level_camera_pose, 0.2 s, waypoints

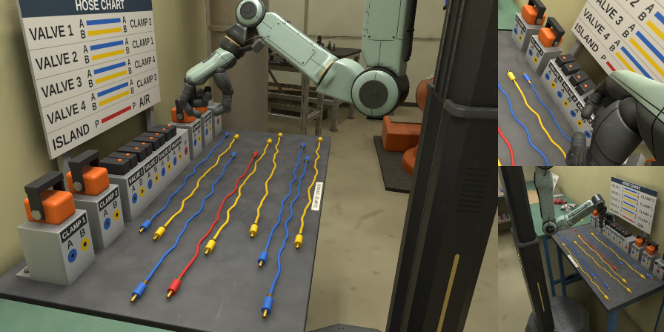R -103 266 940, 1 100 -1, -98 1 -21, 13, tips 22 34 129, 23 80 131, 8 52 89, -14 48 80. Base. Camera 462, 0 39 92, 100 0 0
R474566485501600499402501479013t500500500i500500500m500500500r500500500 B500500500

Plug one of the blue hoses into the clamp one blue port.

R465574467501600496400500496013t500501500r500500499 B501500499
